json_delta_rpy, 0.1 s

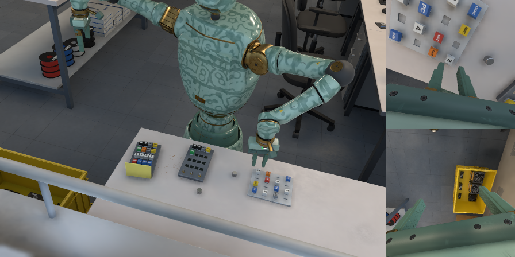R 443 -438 1053, 0 0 -100, 76 65 0, 110. L 300 414 801, -2 0 -100, 59 -81 -1, 27. Base. Camera 1283 803 1817, -61 -45 -65, -64 77 7

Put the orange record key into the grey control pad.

{"left": {"position": {"x": -4.2, "y": 11.5, "z": -1.4}, "rotation": {"roll": 0.0, "pitch": 0.1, "yaw": -3.2}}}
